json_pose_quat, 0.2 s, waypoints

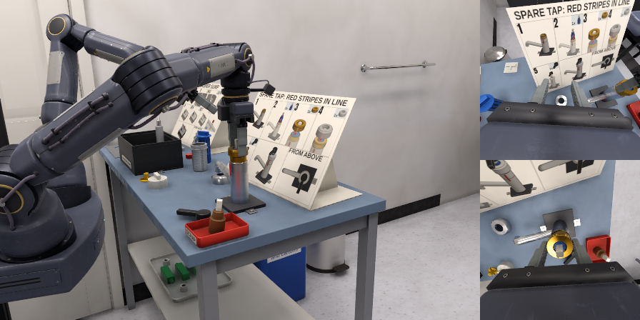R 537 -76 151, 0 0 -100, 14 -99 0, 49. L 516 147 229, 76 -9 -64, -11 -99 0, 44. Base. Camera 320 -995 377, 23 94 -26, 97 -24 -4
{"right": {"position": [0.537, -0.076, 0.151], "rotation": [0.000, 0.998, 0.069, -0.002], "gripper": 0.049}, "left": {"position": [0.516, 0.147, 0.229], "rotation": [0.024, 0.904, -0.052, 0.424], "gripper": 0.044}, "base": [0.000, 0.000, 0.000]}

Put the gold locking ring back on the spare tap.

{"right": {"position": [0.536, -0.077, 0.144], "gripper": 0.040}}
